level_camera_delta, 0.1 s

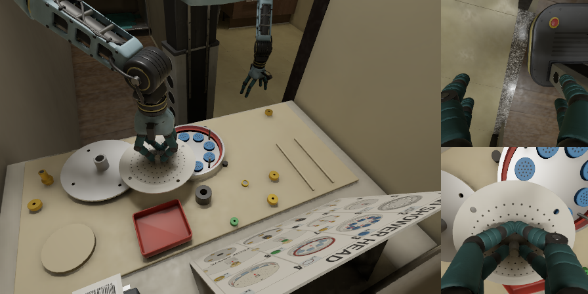R -115 468 413, 0 100 -1, 100 0 3, 0, tips 19 -4 130, 19 6 131, -19 12 130, -19 -14 130. L 232 718 1095, 0 100 0, -80 0 -59, 112, tips 19 66 131, 19 -66 131, -19 -66 131, -19 66 131. Base. Camera 1358, 6 73 68, 100 -8 0

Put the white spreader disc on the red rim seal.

R546499559501501500500t500515492i500477487m500478489r500522489 L500500500500500500500 B500500500
